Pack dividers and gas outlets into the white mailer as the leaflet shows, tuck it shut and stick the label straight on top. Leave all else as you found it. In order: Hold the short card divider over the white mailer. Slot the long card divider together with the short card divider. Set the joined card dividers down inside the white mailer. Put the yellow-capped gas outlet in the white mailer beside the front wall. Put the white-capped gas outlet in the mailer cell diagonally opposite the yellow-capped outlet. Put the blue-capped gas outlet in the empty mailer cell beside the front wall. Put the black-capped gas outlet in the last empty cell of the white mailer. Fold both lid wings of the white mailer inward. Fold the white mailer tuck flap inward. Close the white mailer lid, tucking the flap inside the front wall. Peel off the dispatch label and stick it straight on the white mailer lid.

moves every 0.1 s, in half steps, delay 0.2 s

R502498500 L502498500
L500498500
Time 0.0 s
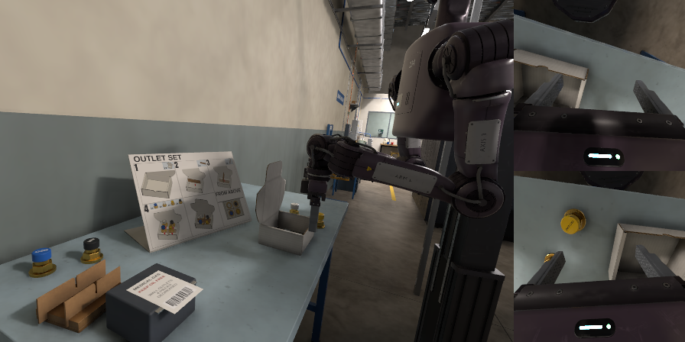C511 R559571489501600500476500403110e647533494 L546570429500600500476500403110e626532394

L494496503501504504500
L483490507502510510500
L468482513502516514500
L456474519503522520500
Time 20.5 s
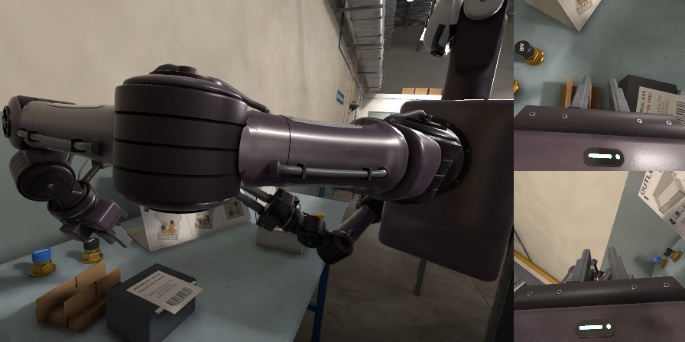C511 R491545413410457505463582544026e605564462 L431572374520577561596499471026e487507301

L465542422504496502500
L481524453
hold
hold
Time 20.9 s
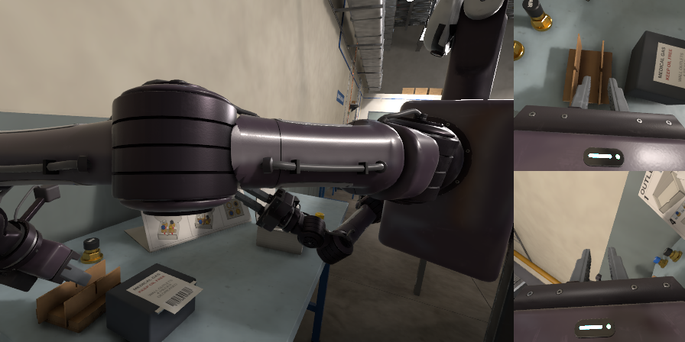C511 R491545413410457505463582544026e605564462 L422580359518574565596500473026e485509304

L506496500
L504498499
hold
L506512500502500499500
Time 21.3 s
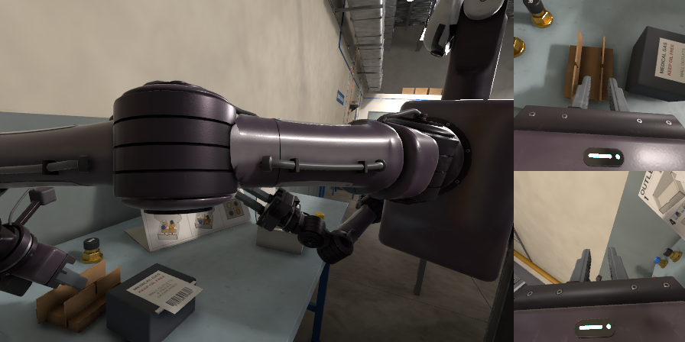C511 R492545413410456505463582544026e605564462 L423580359518575564596501473026e485509304

L510534499
L511546498499498498474
L509540498
L506524500
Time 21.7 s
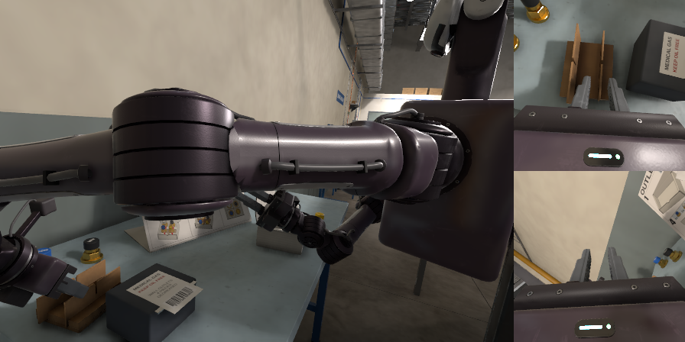C511 R491545413410457505463582544026e605564462 L424587358518574564596499473026e485511303

L504508502
hold
hold
hold
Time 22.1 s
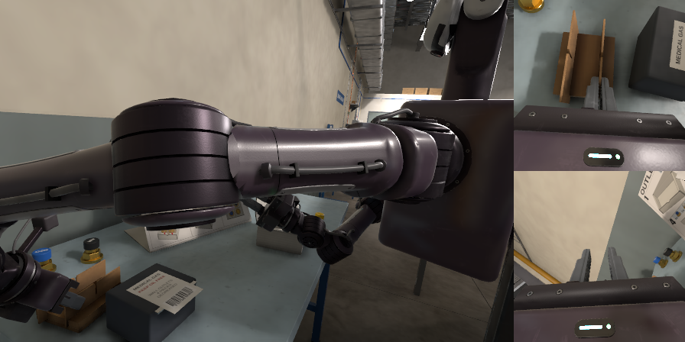C511 R491545413410457505463582544026e605564462 L424590359518574564596499474002e485512303

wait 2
L503468500
L505436503503500497500
L517424523513494484500e495480507
L529428543525488468500e495488510
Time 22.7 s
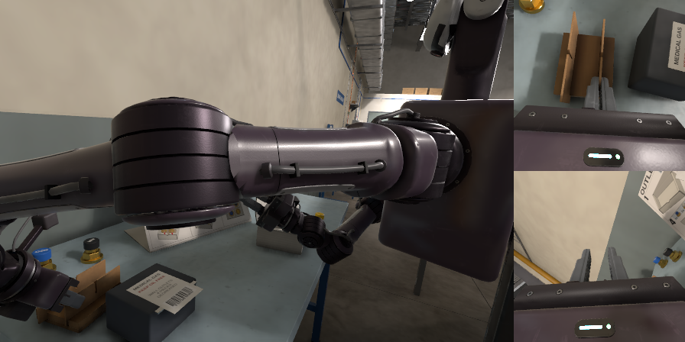C511 R491545413410457505463582544026e605564462 L424586359518574565597499474002e486510303

L540442556529488460500e495502507
L546460560530490456500e500514497
L550468565529492454500
L549470563526492454500
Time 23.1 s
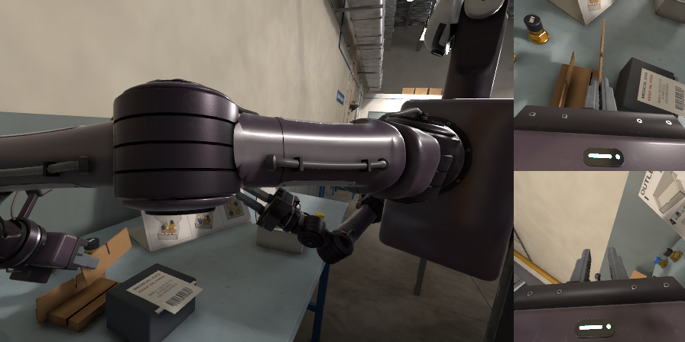C511 R492545413410457505463582544026e605564462 L430572368529556578596479480002e486510302

L542472556520496459500
L532470549518498466500e508522491
L529470549517498467500e508526488
L530462551515500466500e508530493
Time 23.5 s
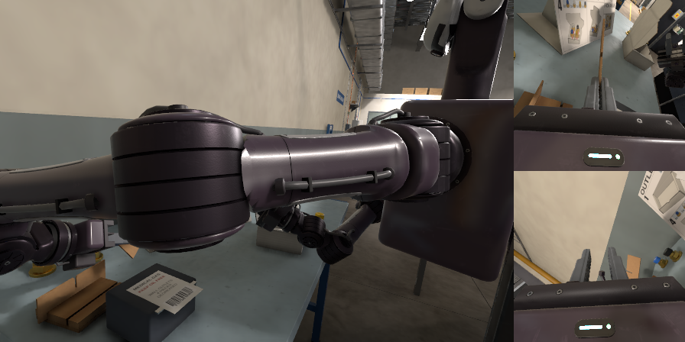C511 R492545413410456505463582544026e605564462 L439566382540529587585453477002e488515299

L533456554516502463500e504536499
L538444554517504462500e507540499
L544432552516504463500
L553424550514504464500
